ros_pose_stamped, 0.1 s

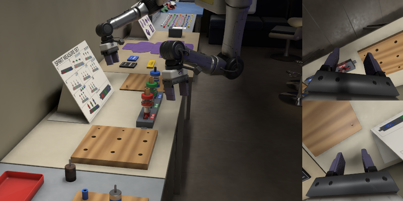R 457 -351 135, -22 19 -96, 65 76 0, 46. L 288 316 179, -11 18 -98, 84 54 0, 67. Base. Camera 695 1673 701, -20 -91 -36, -98 21 2
right_pose: {position: {x: 0.4571, y: -0.3510, z: 0.1347}, orientation: {x: -0.342, y: -0.928, z: -0.052, w: 0.139}}
right_gripper: {position: 0.0465}
left_pose: {position: {x: 0.2878, y: 0.3164, z: 0.1791}, orientation: {x: -0.477, y: -0.873, z: -0.051, w: 0.092}}
left_gripper: {position: 0.0669}
base: {forward: 0.0000, left: 0.0000, turn_left: 0.000}

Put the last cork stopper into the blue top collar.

right_pose: {position: {x: 0.4758, y: -0.4105, z: 0.1242}, orientation: {x: -0.345, y: -0.938, z: -0.014, w: 0.035}}
left_pose: {position: {x: 0.2877, y: 0.3163, z: 0.1790}, orientation: {x: -0.477, y: -0.873, z: -0.051, w: 0.092}}
base: {forward: 0.0001, left: 0.0001, turn_left: 0.000}
